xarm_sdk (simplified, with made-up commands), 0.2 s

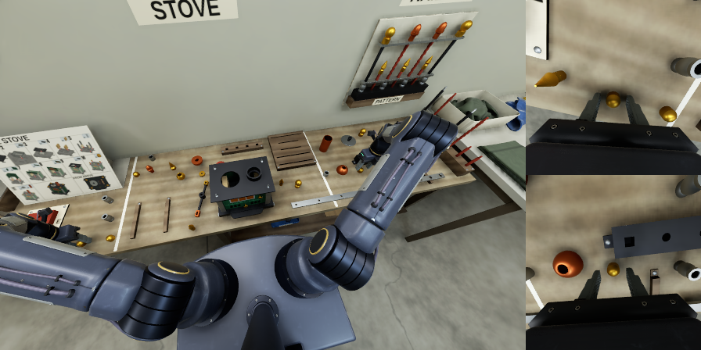R 429 -603 39, 0 -1 -100, -4 -100 1, 46. L 326 677 15, 0 0 -100, 18 -98 0, 46. Base. Camera 40 -13 757, 52 -11 -85, -20 -98 0
right.set_servo_cartesian([429.2, -603.4, 39.0, 179.7, 0.0, -2.0])
right.set_gripper_position(358)
left.set_servo_cartesian([326.0, 676.9, 15.1, 179.9, -0.2, 10.1])
left.set_gripper_position(358)
base.move(0.0, 0.0, 0.0)

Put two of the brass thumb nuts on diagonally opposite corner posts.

right.set_servo_cartesian([428.8, -604.2, 33.5, 180.2, 0.0, -2.5])
left.set_servo_cartesian([326.1, 676.9, 15.0, 179.9, -0.2, 10.1])
base.move(0.1, -0.1, 0.0)
